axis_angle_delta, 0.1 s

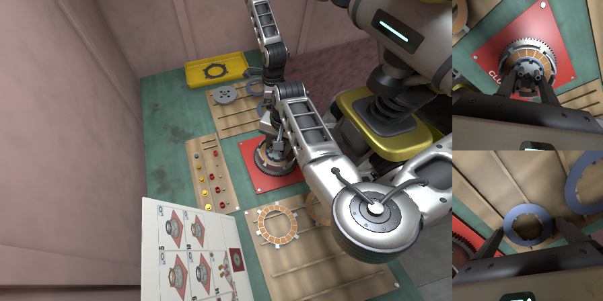R 253 -201 22, 0 0 -100, -39 -92 1, 110. L 311 3 61, 0 0 -100, 70 -71 0, 46. Base. Camera 505 312 599, -7 -54 -84, -96 26 -9

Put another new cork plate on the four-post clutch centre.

right position: 0.1 0.0 -0.3; rotation: 0.13 -0.99 -0.08 0.1
left position: 0.0 0.0 0.0
base: 0.0 0.0 0.0
